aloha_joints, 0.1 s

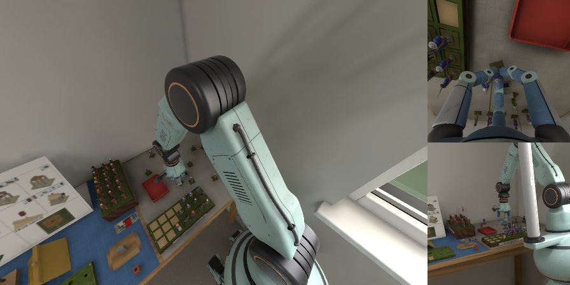R joints -7 25 114 -2 33 25, 422 53 60, -1 0 -100, 96 -30 -1, 6, tips 0 -9 146, 9 5 145, -11 7 146. Torso joints 268. Base. Head -41 46. Camera 35 157 698, 53 -46 -72, -65 -76 0
[-0.119, 0.441, 1.995, -0.030, 0.569, 0.443, 0.04, 0.000, -0.009, 0.146, 0.009, 0.005, 0.145, -0.011, 0.007, 0.146, 0.268, 0.000, 0.000, 0.000, -0.713, 0.801]

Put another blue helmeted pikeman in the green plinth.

[-0.136, 0.349, 2.010, -0.032, 0.647, 0.402, 0.00, 0.000, -0.004, 0.143, 0.004, 0.003, 0.143, -0.002, 0.001, 0.141, 0.268, 0.000, 0.000, 0.000, -0.712, 0.801]
